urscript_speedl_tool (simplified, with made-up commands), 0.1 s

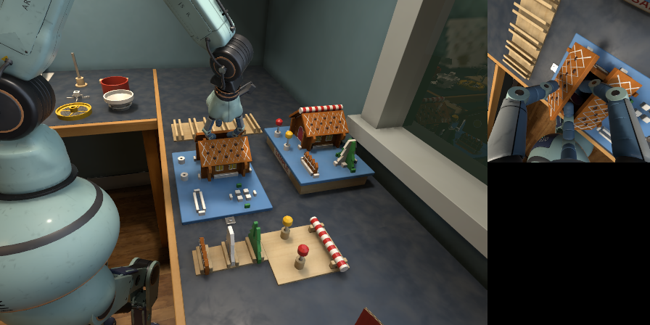R -43 410 718, -11 92 38, 25 40 -88, 38, tips 0 -27 147, 23 14 146, -24 14 147. Base. Camera 532, 3 58 81, 100 -5 0

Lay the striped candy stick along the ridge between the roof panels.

speedl(in_tool([-0.002, 0.012, -0.014, -0.22, 0.02, 0.00]), a=5)
rq_move(186)
set_thumb([0.000, 0.000, 0.000])
set_index([0.000, 0.000, 0.000])
set_middle([0.000, 0.000, 0.000])
set_base([0.000, 0.000, 0.00])
